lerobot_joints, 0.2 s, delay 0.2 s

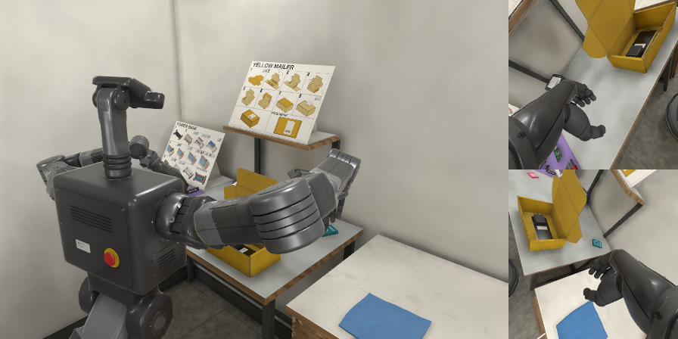R joints 47 127 -42 122 132 -51 -27, 289 -430 252, 0 0 -100, 90 43 0, 30, tips 15 25 124, 21 69 126, 4 69 126, -12 69 121, -27 72 109. L joints 67 67 -55 126 81 -68 12, 396 200 153, 0 1 -100, -71 71 0, 56, tips 15 -11 124, 21 -82 125, 3 -83 126, -12 -82 121, -28 -84 109. Torso joints 295. Base. Camera -561 -698 720, 82 46 -34, 49 -87 0
{"right_j1.pos": 47.0, "right_j2.pos": 127.0, "right_j3.pos": -41.5, "right_j4.pos": 121.5, "right_j5.pos": 132.5, "right_j6.pos": -50.7, "right_j7.pos": -27.2, "right_grip.pos": 31, "right_thumb_x.pos": 15.2, "right_thumb_y.pos": 24.6, "right_thumb_z.pos": 124.3, "right_index_x.pos": 21.1, "right_index_y.pos": 69.4, "right_index_z.pos": 125.6, "right_middle_x.pos": 3.8, "right_middle_y.pos": 69.1, "right_middle_z.pos": 125.6, "right_ring_x.pos": -12.3, "right_ring_y.pos": 69.4, "right_ring_z.pos": 121.3, "right_little_x.pos": -27.3, "right_little_y.pos": 71.6, "right_little_z.pos": 108.8, "left_j1.pos": 66.6, "left_j2.pos": 66.8, "left_j3.pos": -55.4, "left_j4.pos": 126.4, "left_j5.pos": 81.0, "left_j6.pos": -68.5, "left_j7.pos": 11.7, "left_grip.pos": 58, "left_thumb_x.pos": 14.8, "left_thumb_y.pos": -11.0, "left_thumb_z.pos": 124.4, "left_index_x.pos": 21.1, "left_index_y.pos": -81.8, "left_index_z.pos": 125.3, "left_middle_x.pos": 3.5, "left_middle_y.pos": -82.6, "left_middle_z.pos": 125.7, "left_ring_x.pos": -12.2, "left_ring_y.pos": -82.4, "left_ring_z.pos": 121.4, "left_little_x.pos": -27.8, "left_little_y.pos": -84.4, "left_little_z.pos": 109.3, "t1.pos": 294.7, "forward.pos": 0.0, "left.pos": 0.0, "turn_left.pos": 0.0}

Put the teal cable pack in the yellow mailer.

{"right_j1.pos": 47.2, "right_j2.pos": 127.1, "right_j3.pos": -41.8, "right_j4.pos": 121.5, "right_j5.pos": 132.6, "right_j6.pos": -50.8, "right_j7.pos": -27.4, "right_grip.pos": 31, "right_thumb_x.pos": 15.1, "right_thumb_y.pos": 24.2, "right_thumb_z.pos": 124.1, "right_index_x.pos": 21.2, "right_index_y.pos": 69.4, "right_index_z.pos": 125.6, "right_middle_x.pos": 3.8, "right_middle_y.pos": 68.5, "right_middle_z.pos": 125.7, "right_ring_x.pos": -12.2, "right_ring_y.pos": 69.3, "right_ring_z.pos": 121.5, "right_little_x.pos": -27.3, "right_little_y.pos": 71.7, "right_little_z.pos": 108.9, "left_j1.pos": 66.7, "left_j2.pos": 66.8, "left_j3.pos": -55.3, "left_j4.pos": 126.6, "left_j5.pos": 81.0, "left_j6.pos": -68.6, "left_j7.pos": 11.9, "left_grip.pos": 58, "left_thumb_x.pos": 14.8, "left_thumb_y.pos": -11.3, "left_thumb_z.pos": 124.3, "left_index_x.pos": 21.1, "left_index_y.pos": -82.0, "left_index_z.pos": 125.3, "left_middle_x.pos": 3.5, "left_middle_y.pos": -82.2, "left_middle_z.pos": 125.7, "left_ring_x.pos": -12.1, "left_ring_y.pos": -83.1, "left_ring_z.pos": 121.4, "left_little_x.pos": -27.7, "left_little_y.pos": -84.6, "left_little_z.pos": 109.3, "t1.pos": 294.7, "forward.pos": 69.6, "left.pos": 77.7, "turn_left.pos": 0.1}
